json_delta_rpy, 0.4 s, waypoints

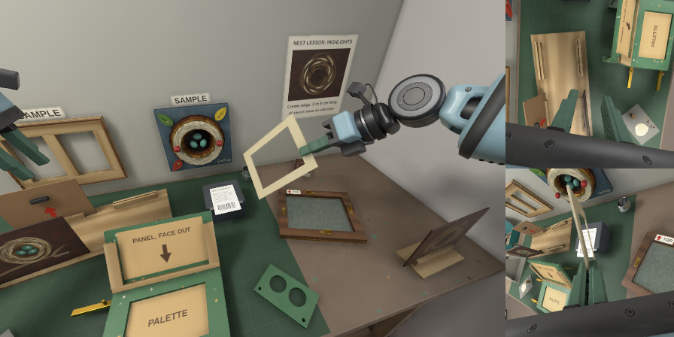R 603 -18 281, 20 74 -64, 70 -56 -43, 1. L 407 488 300, 14 -23 -96, -93 -35 -5, 34. Base. Camera 183 18 522, 79 17 -59, 21 -98 0

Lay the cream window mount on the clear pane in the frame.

{"right": {"position": {"x": 49.0, "y": -73.1, "z": -60.3}, "rotation": {"roll": -15.2, "pitch": 25.0, "yaw": -24.2}, "grip": 0.00}, "left": {"position": {"x": -37.0, "y": 72.5, "z": -74.3}, "rotation": {"roll": 20.4, "pitch": 10.9, "yaw": 17.0}}, "base": {"forward": -0.1, "left": -0.2, "turn_left": 0.0}}
